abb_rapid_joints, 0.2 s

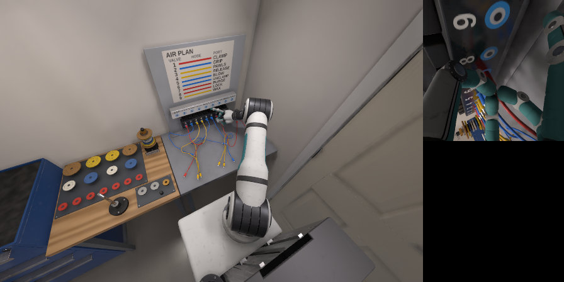R joints 38 62 74 81 56 112, 751 -281 86, 74 46 -50, -67 61 -44, 7, tips 0 -9 130, 91 -30 145, 9 8 132, -9 9 133, -91 -30 145. Torso joints 738. Base. Camera 13 150 820, 57 -29 -77, -45 -89 0
MoveAbsJ [38.1,62.1,73.9,81.2,55.6,112.0], vmax, fine, tool0;
g_MoveTo 6.9;
Set_thumb [0.0,-9.1,130.2];
Set_index [90.7,-29.5,144.5];
Set_middle [9.2,8.0,132.1];
Set_ring [-9.3,9.2,132.7];
Set_little [-90.9,-29.5,144.5];
Set_torso [737.8];
Set_base [0.0,0.0,0.0];

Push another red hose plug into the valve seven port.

MoveAbsJ [38.3,61.8,74.5,81.1,55.8,111.6], vmax, fine, tool0;
g_MoveTo 2.8;
Set_thumb [0.0,-8.7,129.6];
Set_index [92.8,-30.2,142.8];
Set_middle [4.9,7.4,129.8];
Set_ring [-5.7,7.4,130.6];
Set_little [-93.9,-30.5,142.5];
Set_base [-0.1,0.0,0.0];
